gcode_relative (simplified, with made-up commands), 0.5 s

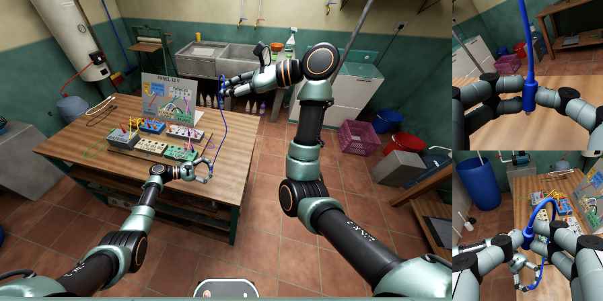R 580 1 510, 29 87 -41, 94 -34 -6, 6, tips 0 -12 145, 12 11 146, -12 10 146. L 585 64 115, 25 -95 -17, -89 -16 -42, 8, tips 0 14 129, 12 -10 130, -12 -11 130. Base. Head 0 48. Camera 134 0 747, 67 0 -74, 0 -100 0

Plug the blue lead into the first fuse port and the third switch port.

T1 G91 G1 X0.0 Y0.0 Z0.0 A0.0 B0.0 C0.0 S0.0
T2 G91 G1 X0.0 Y0.0 Z0.0 A0.0 B0.0 C0.0 S104.8
T2 M100 (thumb) 0.0 65.3 25.2
T2 M100 (index) 0.0 -66.1 24.4
T2 M100 (middle) 0.0 -64.9 24.2
